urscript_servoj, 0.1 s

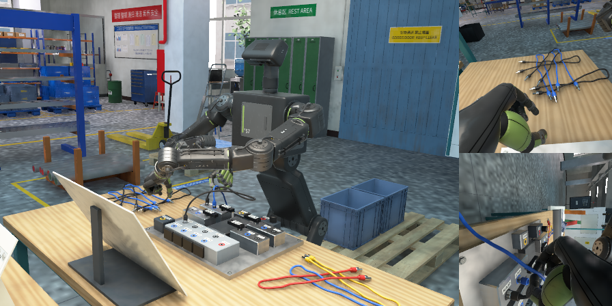R joints 33 42 -64 140 42 -53 -47, 306 5 109, 61 30 -73, -42 91 1, 0, tips 18 36 106, 19 52 108, 7 45 63, -10 43 56, -22 42 51. L joints 73 7 -75 51 112 -72 -31, 500 -74 120, -47 -12 -87, -26 97 0, 15, tips 15 -26 124, 15 -69 126, 6 -43 74, -10 -40 66, -22 -38 59. Torso joints 453. Base. Camera 1358 1113 612, -69 -69 -23, -71 70 3
servoj([0.5676, 0.7404, -1.1186, 2.4363, 0.7333, -0.9231, -0.8248]) # right
rq_move(255) # right
set_thumb([0.018, 0.036, 0.106]) # right
set_index([0.019, 0.052, 0.108]) # right
set_middle([0.007, 0.045, 0.063]) # right
set_ring([-0.010, 0.043, 0.056]) # right
set_little([-0.022, 0.042, 0.051]) # right
servoj([1.2658, 0.1163, -1.3148, 0.8817, 1.9557, -1.2513, -0.5423]) # left
rq_move(215) # left
set_thumb([0.015, -0.026, 0.124]) # left
set_index([0.015, -0.069, 0.126]) # left
set_middle([0.006, -0.043, 0.074]) # left
set_ring([-0.010, -0.040, 0.066]) # left
set_little([-0.022, -0.038, 0.059]) # left
set_torso([0.453])
set_base([0.000, 0.000, 0.0000])

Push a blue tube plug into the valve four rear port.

servoj([0.5893, 0.7378, -1.1147, 2.4468, 0.7704, -0.9540, -0.8084]) # right
set_thumb([0.018, 0.042, 0.104]) # right
set_index([0.020, 0.045, 0.104]) # right
set_middle([0.007, 0.044, 0.063]) # right
set_little([-0.021, 0.042, 0.051]) # right
servoj([1.2657, 0.1172, -1.3149, 0.8832, 1.9556, -1.2508, -0.5415]) # left
set_thumb([0.015, -0.026, 0.125]) # left
set_index([0.016, -0.068, 0.126]) # left
set_ring([-0.010, -0.041, 0.066]) # left
set_little([-0.021, -0.039, 0.058]) # left
set_base([0.000, 0.000, -0.0002])
